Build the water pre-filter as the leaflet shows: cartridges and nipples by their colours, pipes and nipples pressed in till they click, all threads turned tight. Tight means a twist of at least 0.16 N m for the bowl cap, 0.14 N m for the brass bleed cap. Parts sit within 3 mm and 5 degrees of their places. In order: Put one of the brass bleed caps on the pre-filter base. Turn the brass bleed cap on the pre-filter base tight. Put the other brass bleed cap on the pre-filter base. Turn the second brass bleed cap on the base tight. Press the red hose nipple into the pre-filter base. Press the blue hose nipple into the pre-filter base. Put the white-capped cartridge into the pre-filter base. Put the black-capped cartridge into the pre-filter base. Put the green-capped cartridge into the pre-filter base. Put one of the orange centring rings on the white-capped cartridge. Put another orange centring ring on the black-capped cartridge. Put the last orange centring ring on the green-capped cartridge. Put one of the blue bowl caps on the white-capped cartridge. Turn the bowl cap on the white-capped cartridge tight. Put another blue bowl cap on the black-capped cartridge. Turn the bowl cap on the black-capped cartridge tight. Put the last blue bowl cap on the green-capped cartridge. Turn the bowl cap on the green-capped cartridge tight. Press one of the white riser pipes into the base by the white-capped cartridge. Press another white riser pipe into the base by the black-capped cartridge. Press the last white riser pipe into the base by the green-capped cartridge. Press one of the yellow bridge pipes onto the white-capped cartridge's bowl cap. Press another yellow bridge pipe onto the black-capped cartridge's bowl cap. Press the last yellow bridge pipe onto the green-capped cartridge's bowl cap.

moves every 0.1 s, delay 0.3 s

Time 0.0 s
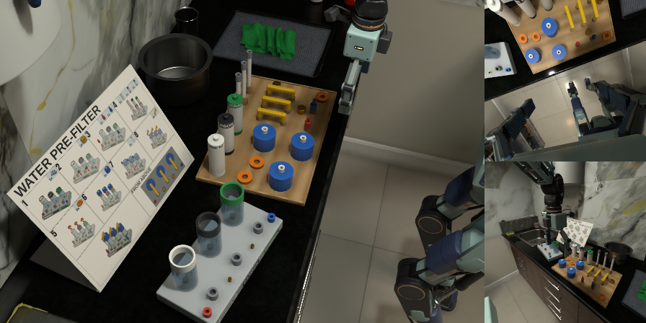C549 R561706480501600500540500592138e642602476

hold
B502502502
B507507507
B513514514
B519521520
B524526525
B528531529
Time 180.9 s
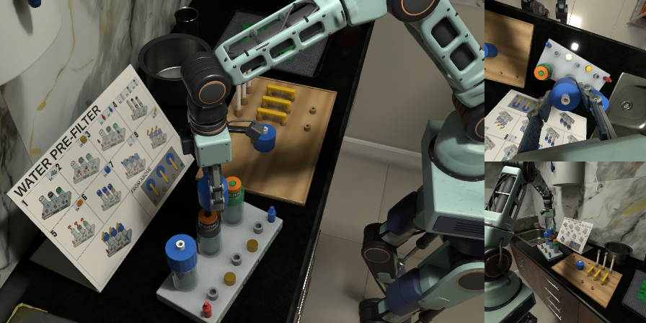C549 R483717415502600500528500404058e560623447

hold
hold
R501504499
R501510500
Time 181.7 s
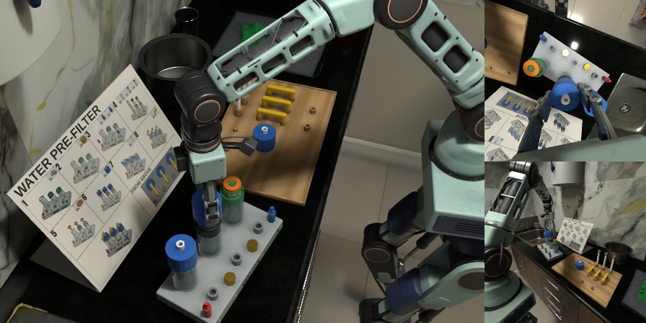C549 R482722413500600499528499404058e558625447

R501508500
R500506500
R500503500
hold
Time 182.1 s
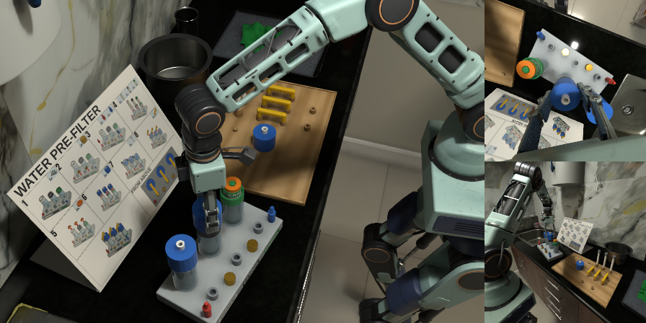C549 R482728413501600499528499404058e556627449

hold
R500501499500518500500
R500501499500536500500
R500501499500545500500
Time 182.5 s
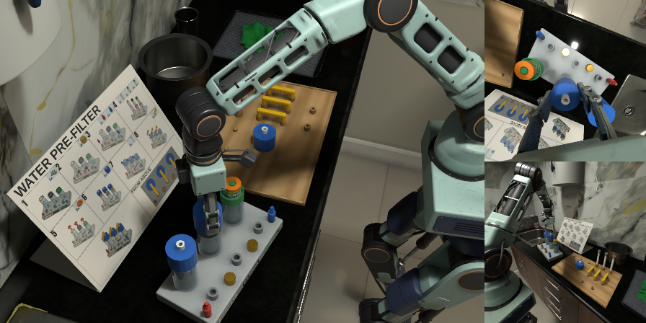C549 R482729413501600499528499404058e556627449

R500501499500550500500
R500501500500553500500
R500501500500553500500
R500501500500552500500
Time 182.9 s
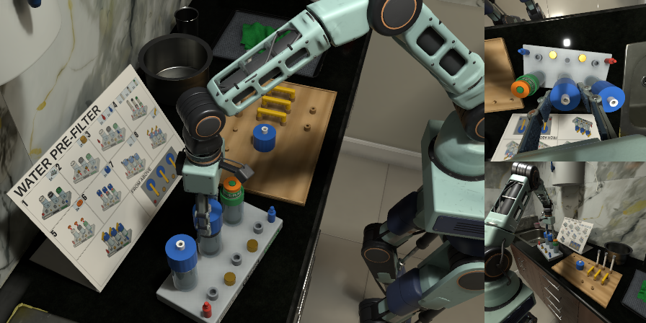C549 R482729413500600499464500407058e557626444

R500501500500552500500
R500501500500553500500
R500500500500553500500
R500500500500552500500e504500485
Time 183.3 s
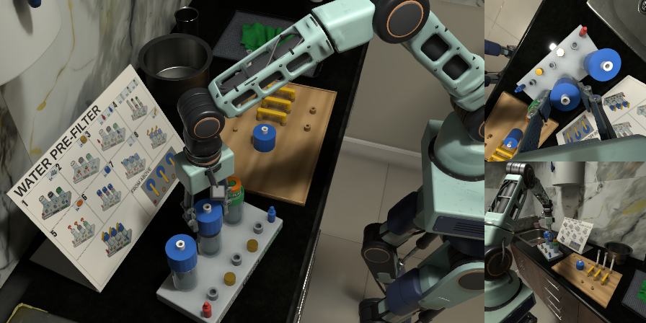C549 R482730413500600499408500461058e559626439

R500500500500553500500
R501500500500553500500
R501500500500552500500
R501500500500552500500
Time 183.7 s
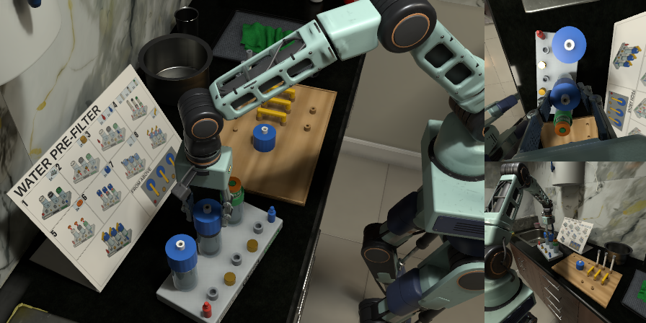C549 R482730413500600500408501540058e560626433

R501500500500553500500
R501500500500553500500
R501500500500553500500
R501500500500553500500e504502485
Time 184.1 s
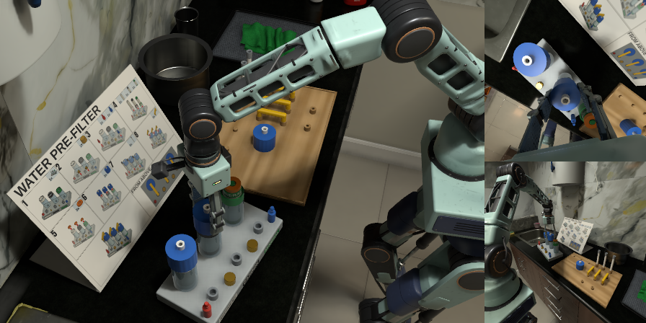C549 R482730413501600500465500594058e561626428

R501500500500553500500
R501500500500552500500
R501500499500552500500
R502499499500552500500
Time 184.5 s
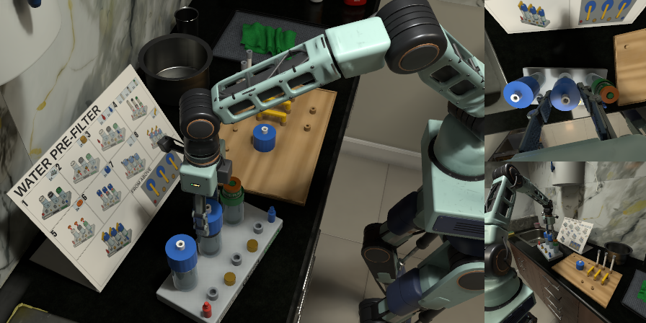C549 R482730413501600500543500590058e563627422

R501499499500552500500
R501499499500553500500
R501499499500552501500e504506483
R501499499500552500500
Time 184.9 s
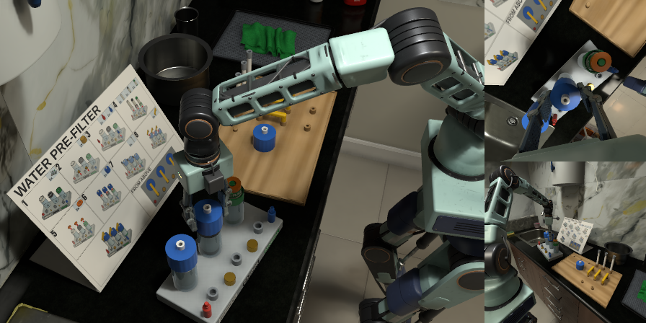C549 R482730413501600499595499531058e564629417

R501499499500553500500
R501499499500552500500
R501499499500552500500
R501499499501548500500
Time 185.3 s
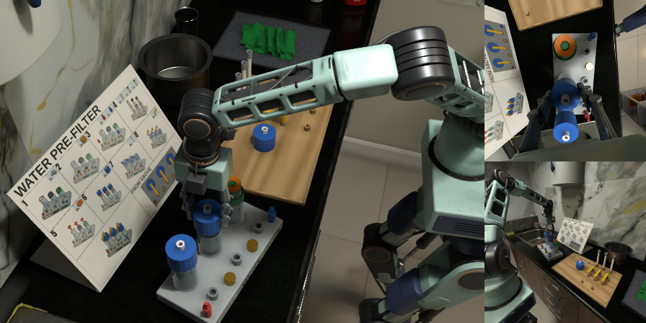C549 R482730414501600499589499454058e565632410

R501499499501541500500
R501499499500525500500
hold
hold
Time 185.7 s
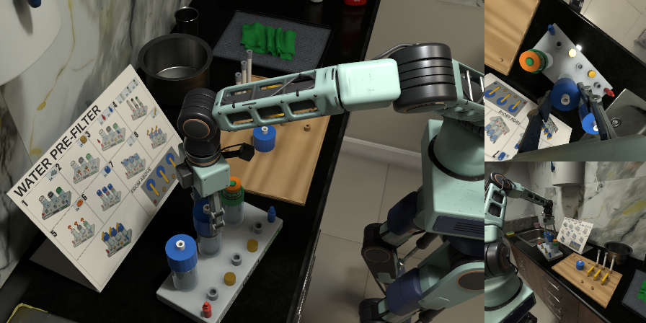C549 R482730413501600499536499407058e566635406

R500500500500500500500
hold
hold
hold
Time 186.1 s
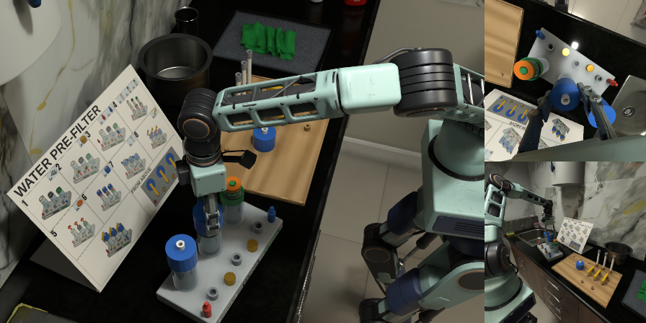C549 R482730413501600499528499404058e565635405

R501500500500500500511
hold
hold
hold
R499500500500498500500
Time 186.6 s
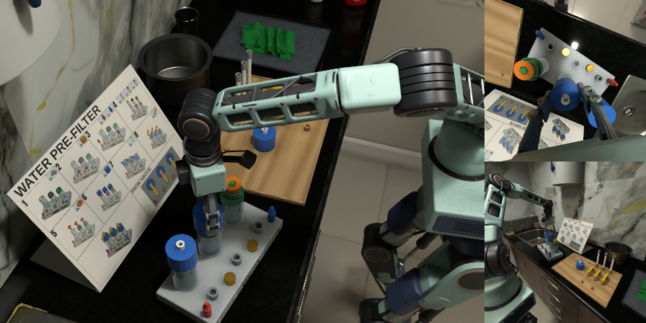C549 R482730413501600499528499404064e566635405

R500499500501485500500
R501499499501468500500
R500499499500456500500
R500500501500450500500
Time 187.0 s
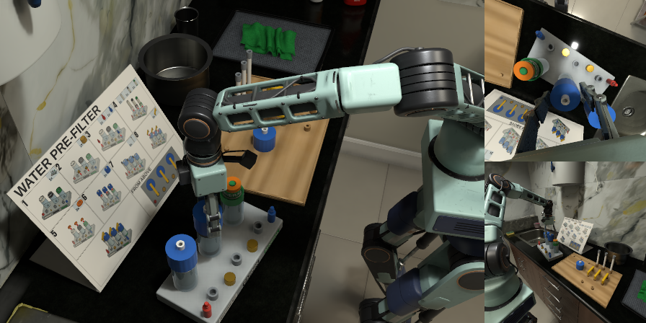C549 R482730413501600499532499405070e566635406

R500500501500448500500
R500500500500447500500
R500500500500448500500
R499500500500448500500e497495511
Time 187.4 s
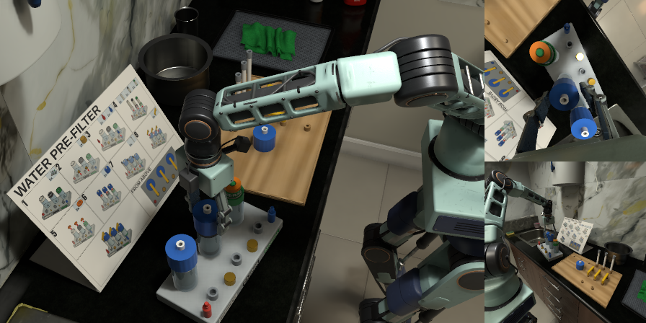C549 R482730413500600500585499447070e565631411

R500500501500447499500
R500500500500448499500
R500500500499448500500
R500500500499448500500
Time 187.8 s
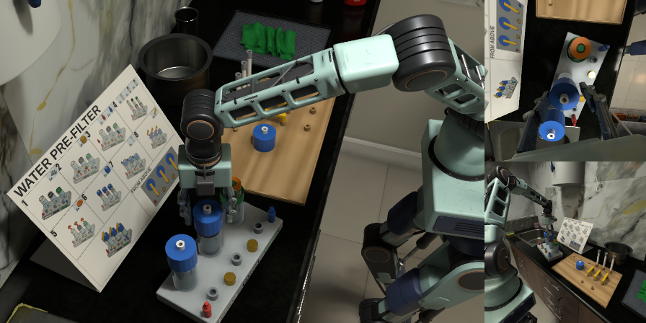C549 R482730413500600500597500524070e564629417

R499500500500447500500
R499500500500448500500
R500500500500448500500e498498510
R500500500500448500500
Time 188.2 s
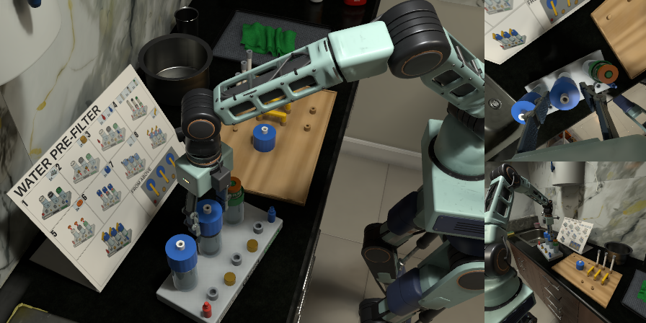C549 R482730413501600499550500587070e562627423

R500500500500447500500
R499500500500448500500
R500500500500448500500
R500500499500448500500
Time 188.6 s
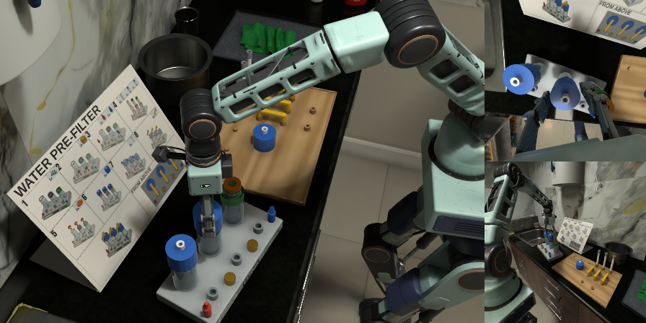C549 R482730413501600499472501596070e561626428

R500500500500447500500
R500500500500447500500
R500500500500448500500
R501500500500448500500
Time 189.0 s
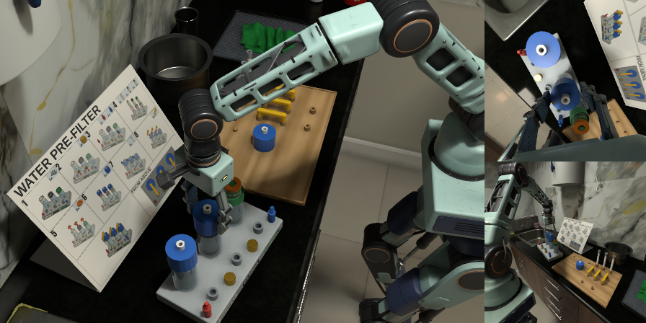C549 R482730413500600500412501547070e560625434

R501501500500448500500e497501509
R500501500500448500500
R500500499500448500500
R500500500500448500500
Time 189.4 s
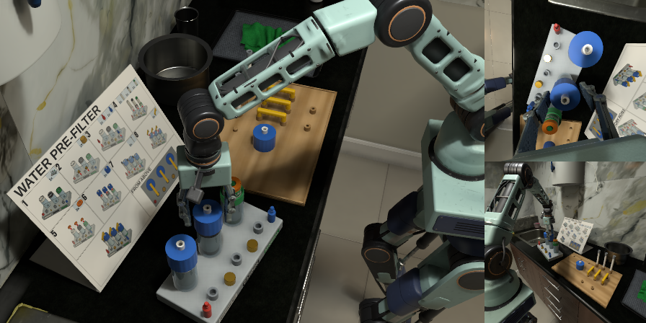C549 R482730413500600499405500468070e558626440

R500500500500447500500
R500500500500448500500
R500500500500451500500
R501500500500457500500
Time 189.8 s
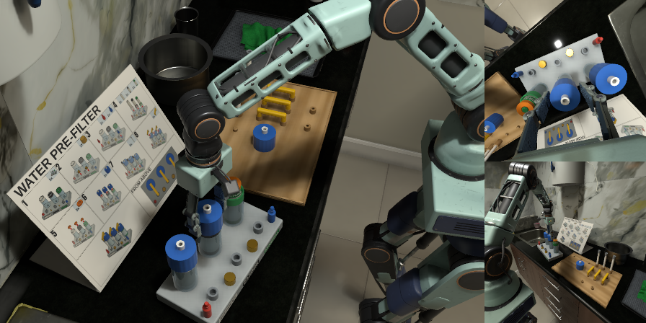C549 R482730413501600499457500410070e557627445

R500500500500472500500
R500500500500489500500
R500500500
hold
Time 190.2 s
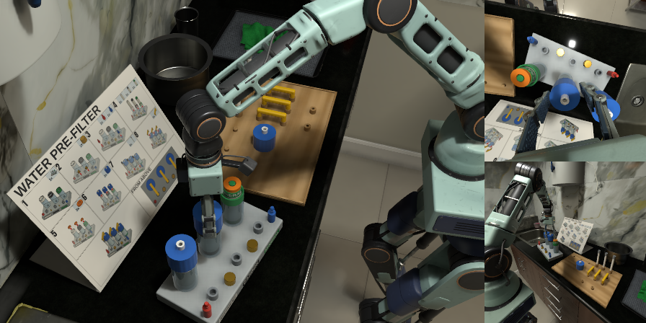C549 R482730413501600500524499403070e555628450

R500500500500501500460
R500500500500501500460
R500500500500500500460
R500500499500500500460
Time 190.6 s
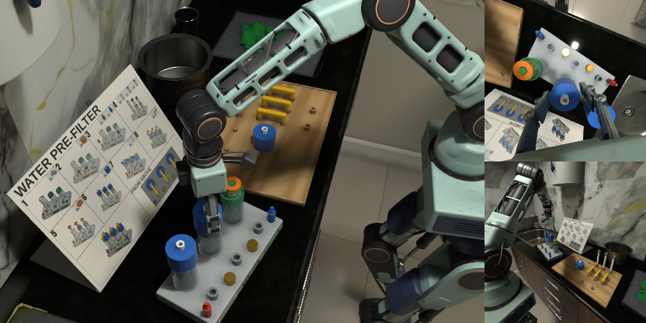C549 R482730413501600500529499404069e555628450

R500500499500500500490
R500500499499500500490
R500500499500501500490
R500500499500514500500
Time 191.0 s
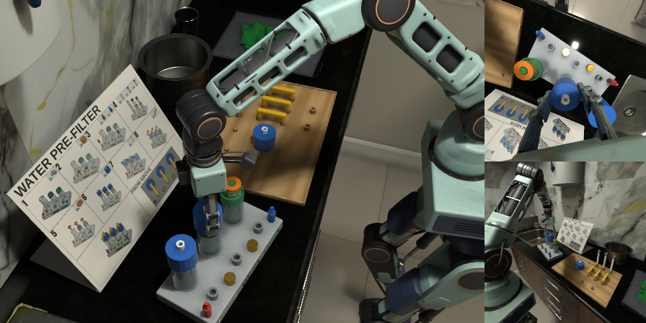C549 R482730413500600500528500404059e555628450

R500500499500532500500
R500500499500544500500
R500500499499549500500
R500500499500552500500e505497485
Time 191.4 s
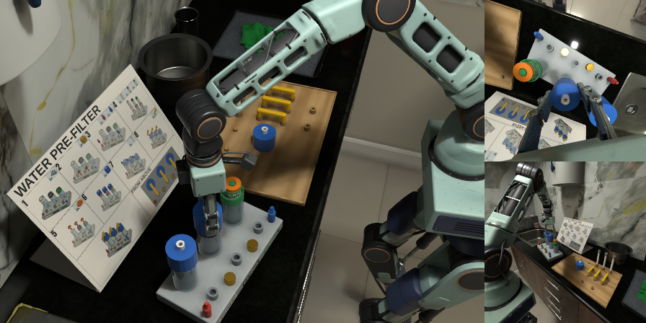C549 R482730413501600500513500401058e556627448

R500500499500553500500
R500500500500553500500
R500500500500552500500
R500500500500552500500
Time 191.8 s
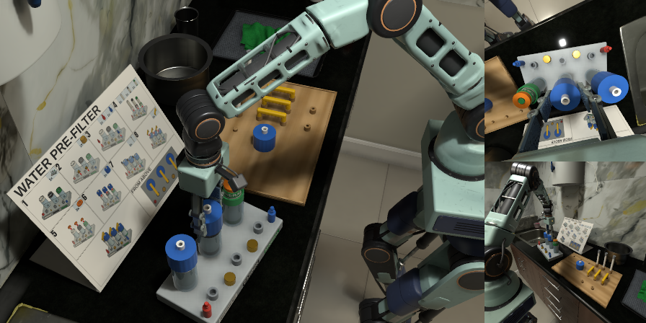C549 R482730413501600500441500419058e557626442

R500500500500553500500
R500500500500553500500
R500500500500553500500
R500500500500552500500e505499485
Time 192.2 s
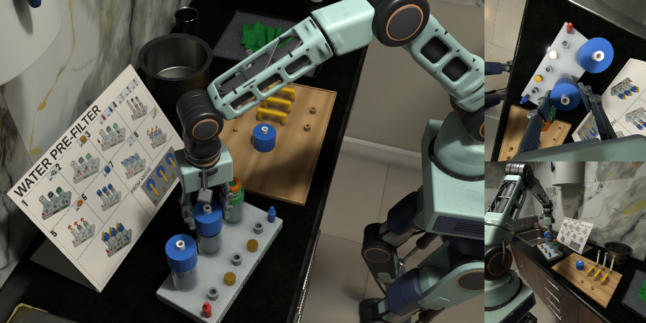C549 R482730413501600500401501486058e559626437

R500500500500552500500
R501500500500553500500
R501500500500553500500
R501500500500552500500
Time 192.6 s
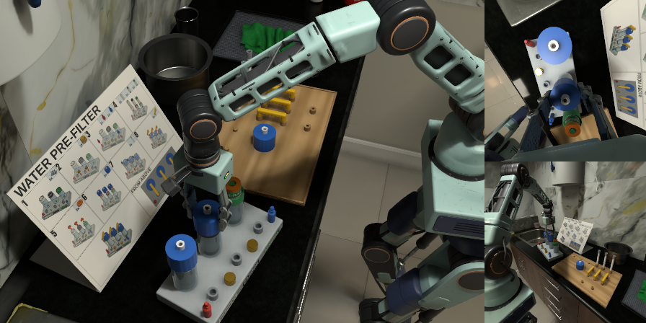C549 R482730413501600499421501562058e560626431

R501500500501552500500
R501500500501552500500
R502500500500553500500
R502500500500553500500
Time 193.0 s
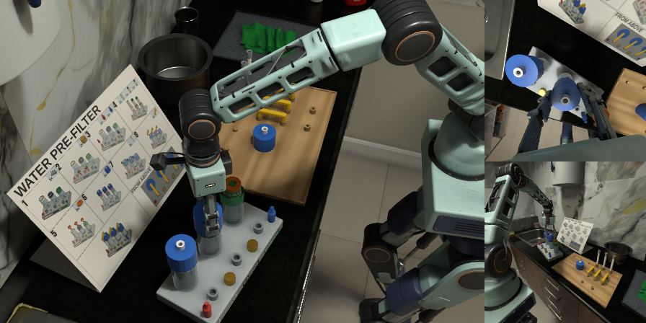C549 R482731413501600499490501600058e562626426

R502499500501552500500e504505483
R502499499500552500500
R502499499500552500500
R502499499500552500500
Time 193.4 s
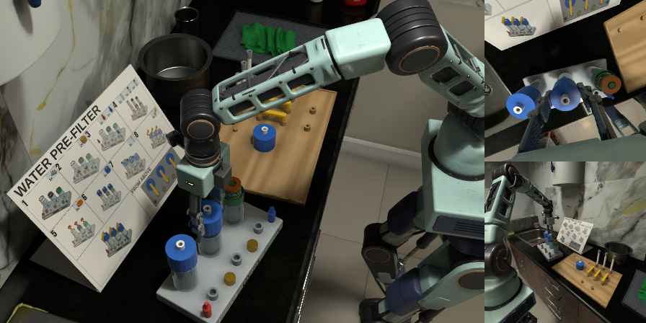C549 R482731413500600499565500576058e563628420

R502499499500553500500
R502499499500552500500
R501499499500553500500
R501499498500553500500e502509484
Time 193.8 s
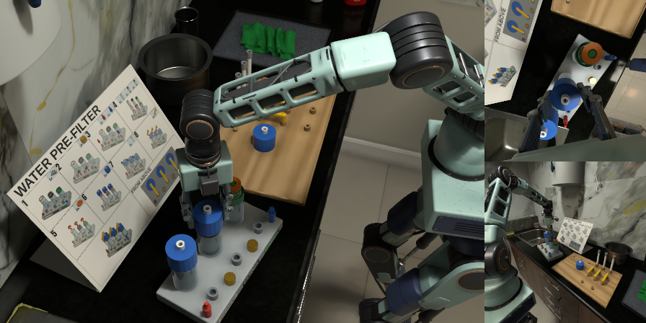C549 R482731414500600499600500506058e564630414

R501499498500552500500
R501499498500548500500
R501499498500544500500
R501499498500528500500
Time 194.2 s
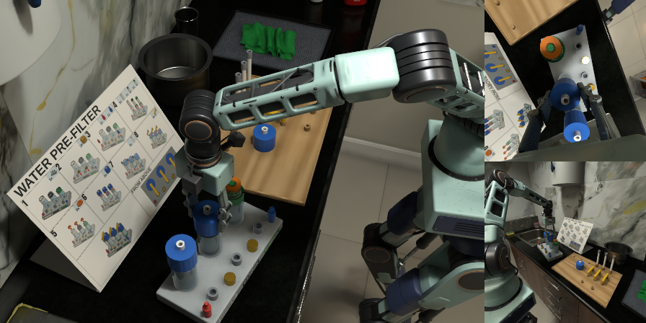C549 R482731414500600500573499432058e565633408

R501499499500510500500
hold
hold
R501499498500499500511
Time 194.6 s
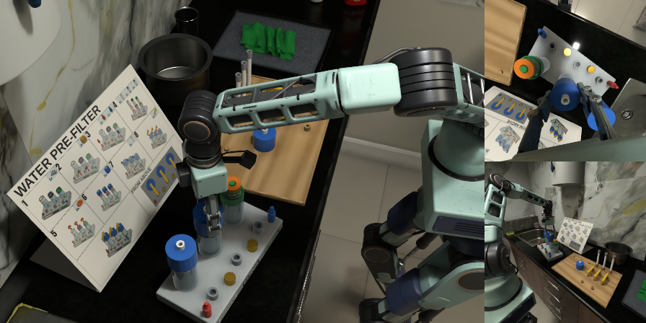C549 R482731413500600500529500404058e566635405

hold
hold
hold
R500500501500493500500
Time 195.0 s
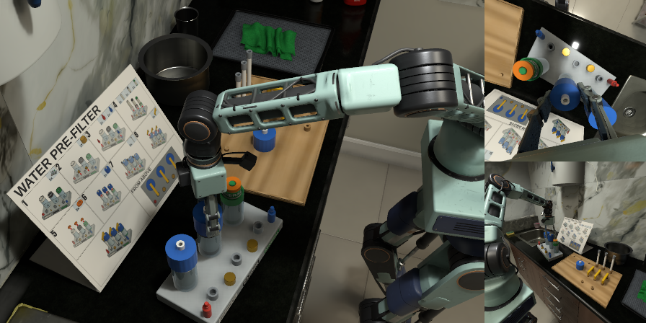C549 R482731413500600499529499404067e566635405

R500500501500477500500
R500500501500462500500
R500500501500453500500e498494510
R500500501500449499500
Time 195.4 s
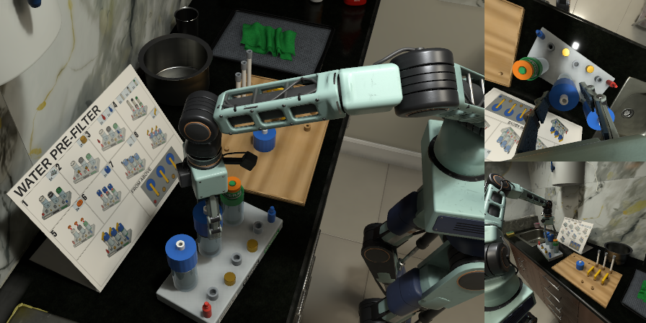C549 R482731413500600500537500407070e566634406

R500500500500448500500
R499500500500447500500
R500500500500447500500
R499500500500447500500
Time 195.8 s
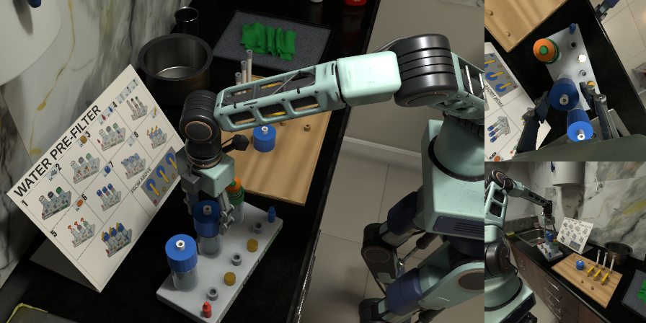C549 R482731413501600500590499455070e565631411

R500500501500448499500
R500500500500448500500
R500500500500448500500e498496511
R500500500500448500500
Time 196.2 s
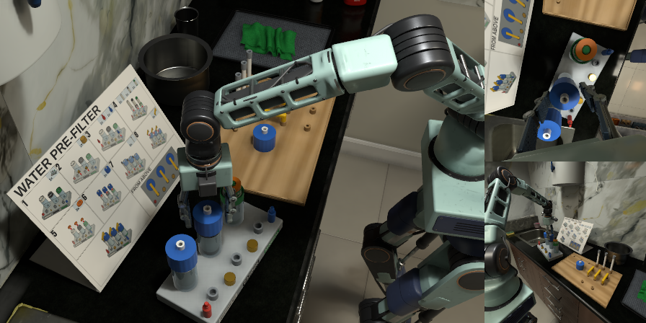C549 R482731413501600500594500534070e563629418

R500500500500448500500
R500500501500447499500
R500500500500447499500
R499500500500448500500
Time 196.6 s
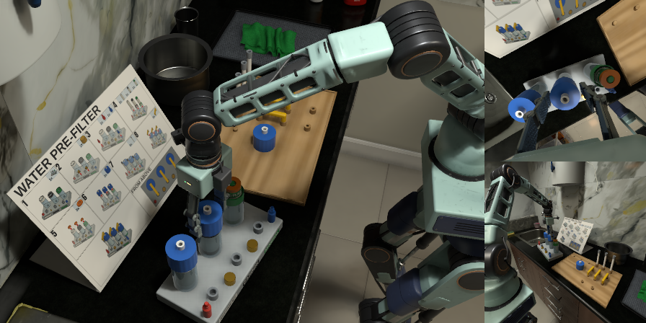C549 R482731413500600500541500591070e563627423

R500500500500449500500
R500500500500448500500e497499510
R500500499499447500500
R500500499500448499500
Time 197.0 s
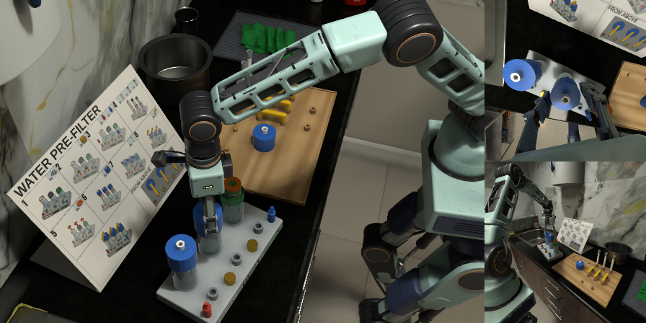C549 R482731413500600500463500593070e561626429

R500500501500448500500
R500501500500447500500
R500500500500447500500
R500500499500448500500
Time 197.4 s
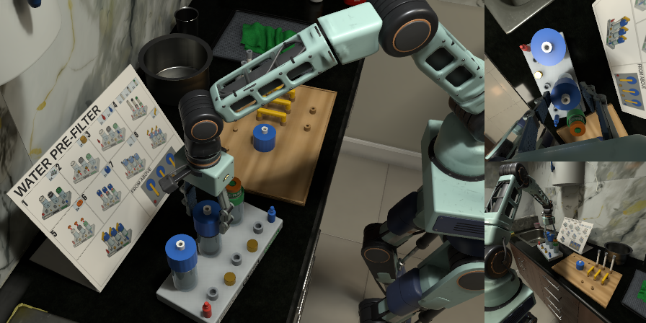C549 R482731413501600500407501538070e559626435

R500500500500448500500
R501500500500447500500
R500500500500447500500e497501510
R500501500500448500500
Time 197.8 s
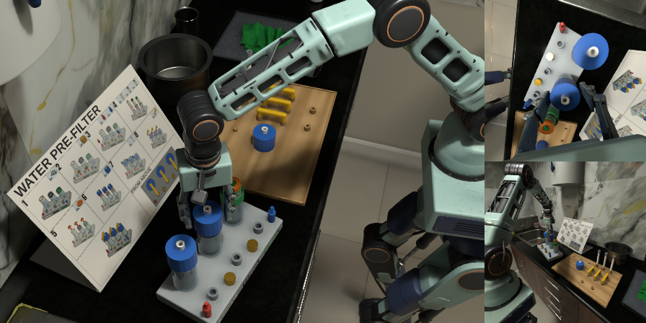C549 R482731413501600500408500460070e558626441

R500500499500447500500
R500500501500449500500
R500500501500454500500
R501501500500464499500
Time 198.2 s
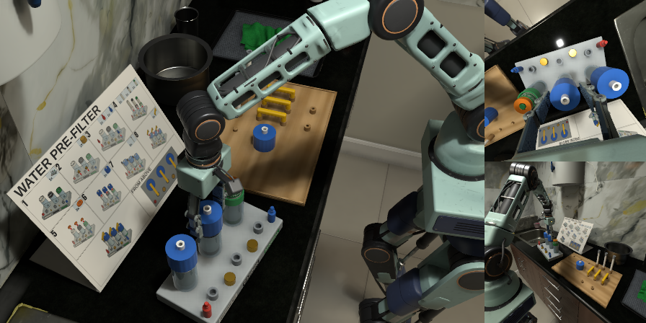C549 R482731413500600500466500406070e556627446

R500500499500481500500
hold
R500500500500500500500
hold
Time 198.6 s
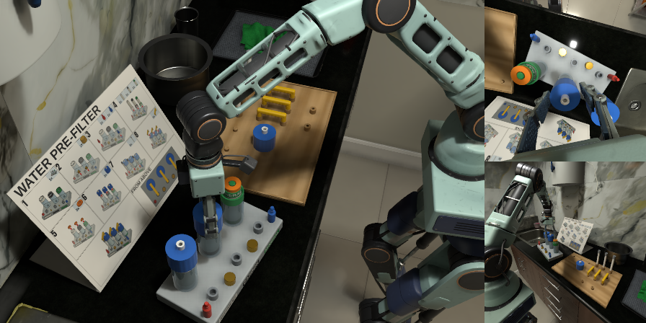C549 R482731413501600500527500404070e555628449

R500500500500500500460
R501500500500500500460
R501500500500500500460
R500500500499500500460
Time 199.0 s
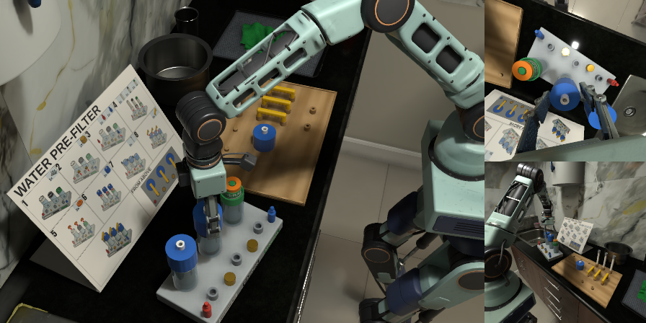C549 R482731413501600500528500404070e555628449

R500500499499500500490
R500500499500500500490
R500500499499507500490
R500500499499524500500
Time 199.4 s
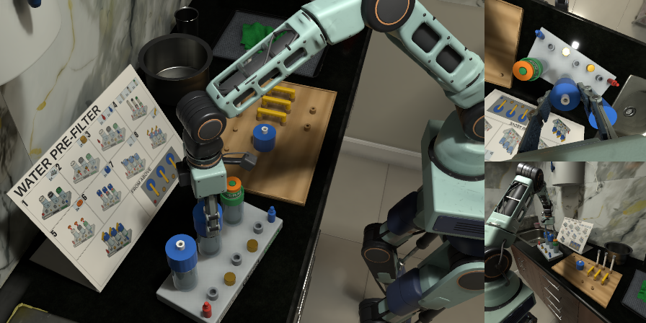C549 R482731413500600500528500404059e555628450

R500500499499539500500
R500500499499547500500
R500500499499552500500
R500500499499553500500e504497485
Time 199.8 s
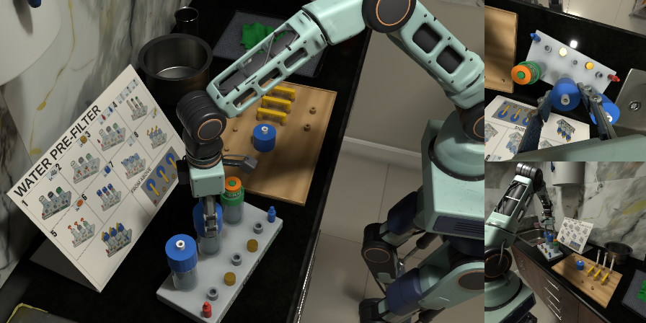C549 R482731413500600500504500400058e556627447

R500500499499554500500
R500500500500553500500
R500500500500553500500
R500500500500554501500
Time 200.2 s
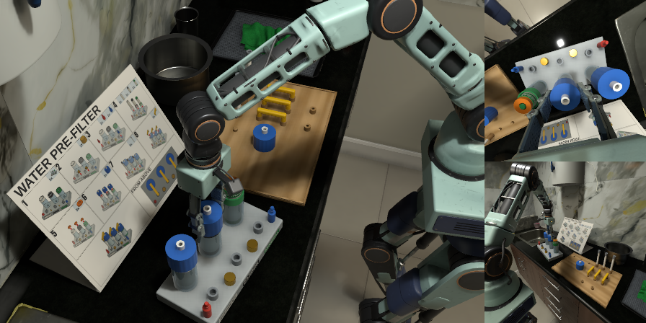C549 R482731413501600500432501426058e557626441

R500500500500554501500
R500500500500553501500
R500500500500553501500
R500500500500553501500
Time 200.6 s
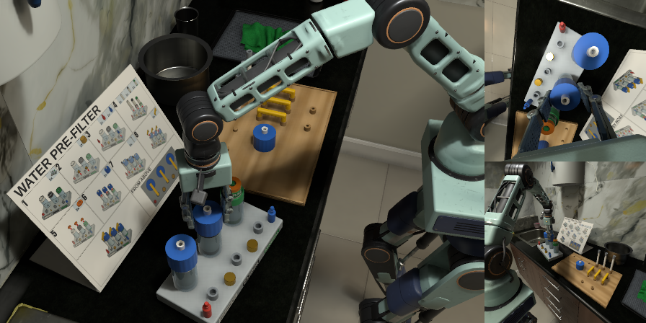C549 R482731413501600500400501499058e559626436

R501500500500553501500
R501500500500553500500e505500484
R501500500501554500500
R501500500501553500500
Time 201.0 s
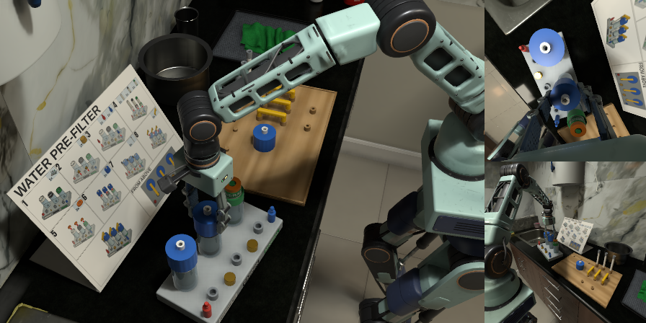C549 R482731413501600499430501572058e560626431

R501500500501553500500
R501500500501553500500
R502499500501553500500
R502499500500553500500
